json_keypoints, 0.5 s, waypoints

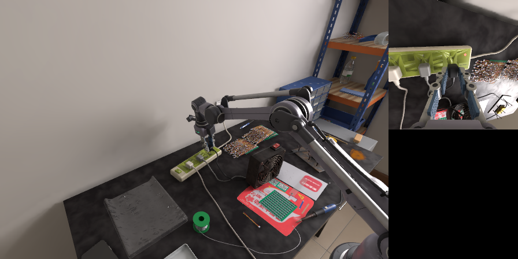R 647 -85 79, 1 -27 -96, 13 -95 27, 25. Camera 72 427 658, 68 -50 -54, -60 -80 0
{"arm": {"points": [645.6, -52.3, 194.9, 644.5, -63.3, 73.3, 650.1, -106.0, 85.4]}}

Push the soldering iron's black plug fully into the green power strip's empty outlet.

{"arm": {"points": [644.8, -53.5, 166.1, 645.3, -76.1, 47.8, 647.9, -95.6, 53.3]}}
